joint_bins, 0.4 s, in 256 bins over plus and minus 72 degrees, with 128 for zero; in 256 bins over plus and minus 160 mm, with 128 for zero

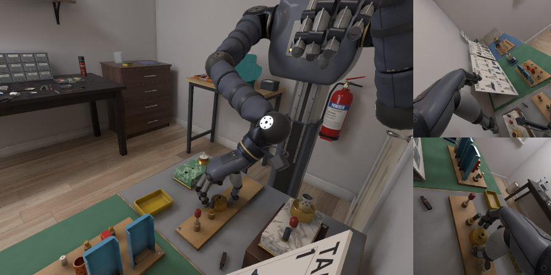R joints 64 -6 -93 57 34 -91 115, 587 27 31, 0 0 -100, 70 -71 0, 46, tips 15 16 125, 24 78 125, 7 78 126, -10 40 66, -22 39 59. L joints 58 13 -19 105 17 -111 24, 610 165 387, 17 0 -99, -99 0 -17, 96, tips 15 12 123, 21 -106 124, 4 -106 125, -13 -107 122, -28 -104 102. Torso joints 803. Camera 940 249 404, -71 -56 -44, -64 76 7

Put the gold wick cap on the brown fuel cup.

128 129 128 129 128 129 127 77 128 138 128 128 119 129 128 118 128 128 128 128 128 128 128 128 128 128 128 128 128 128 255 128 128 128 128 128 128 128 128 128 128 128 128 128 128 128 128
